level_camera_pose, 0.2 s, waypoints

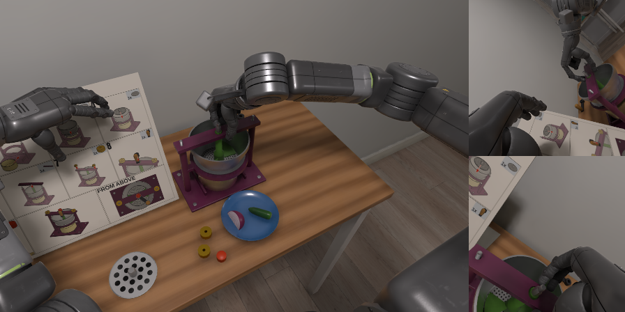R -12 489 523, -4 100 1, -47 -3 88, 32, tips 15 21 124, 24 68 126, 6 68 125, -10 43 56, -22 42 51. L -266 407 413, 18 87 46, -68 45 -58, 96, tips 15 12 123, 21 -106 124, 4 -106 125, -13 -107 122, -28 -104 102. Base. Camera 666, 2 75 67, 100 -2 0
R497622381496600501453497588032t500500500i500500500m500500500r500500500l500500500 L433602353518587546432545442096t500500500i500500500m500500500r500500500l500500500 B500500500

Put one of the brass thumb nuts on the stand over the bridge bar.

R497621381496600501452497588045t500495500i500508500m500508500r501497504l501497504 L434602353518587546432545442096
